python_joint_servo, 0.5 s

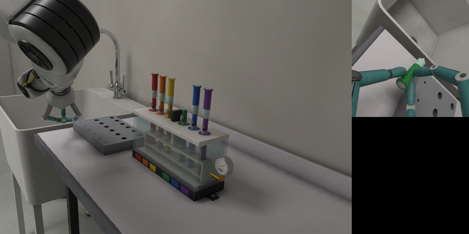R joints 40 68 -90 132 16 -27 95, 430 -78 75, 40 61 -68, 91 -19 37, 15, tips 0 -14 199, 11 6 198, -12 8 199. Torso joints 486. Base. Camera -128 -972 411, 77 56 -30, 60 -80 5
arm.servo_j([0.697, 1.183, -1.571, 2.296, 0.285, -0.475, 1.657])
arm.gripper.move(0.015)
arm.move_thumb(0.000, -0.014, 0.199)
arm.move_index(0.011, 0.006, 0.198)
arm.move_middle(-0.012, 0.008, 0.199)
torso.move(0.486)
base.move(0.000, 0.000, 0.000)

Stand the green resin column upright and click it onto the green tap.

arm.servo_j([0.762, 1.170, -1.592, 2.327, 0.330, -0.519, 1.658])
arm.gripper.move(0.000)
arm.move_thumb(0.000, -0.009, 0.197)
arm.move_index(0.008, 0.005, 0.197)
arm.move_middle(-0.007, 0.001, 0.197)
